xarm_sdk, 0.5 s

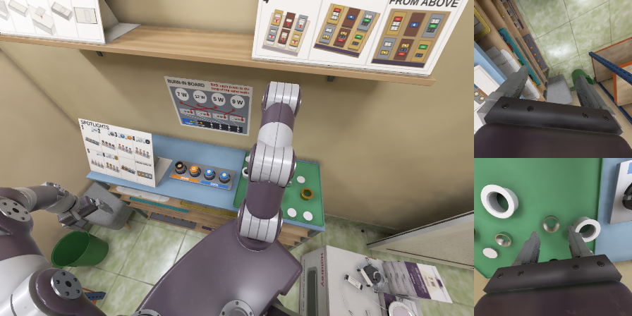R 246 -449 84, 0 1 -100, 83 56 1, 55. L 536 228 130, 0 0 -100, 0 100 0, 94. Base. Head -42 53. Camera -3 -51 817, 45 -41 -80, -67 -74 0
right.set_servo_cartesian([245.6, -449.3, 84.3, 179.4, -0.6, 123.8])
right.set_gripper_position(494)
left.set_servo_cartesian([536.2, 228.1, 129.7, 179.9, -0.1, -180.0])
left.set_gripper_position(850)
base.move(0.0, 0.0, 0.0)
head.move(-42.3, 52.8)

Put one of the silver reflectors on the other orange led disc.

right.set_servo_cartesian([241.2, -454.1, 69.5, 179.9, -0.5, 124.2])
left.set_servo_cartesian([536.2, 228.3, 129.6, 180.0, -0.1, -180.0])
base.move(0.1, -0.1, 0.0)
head.move(-42.1, 52.7)
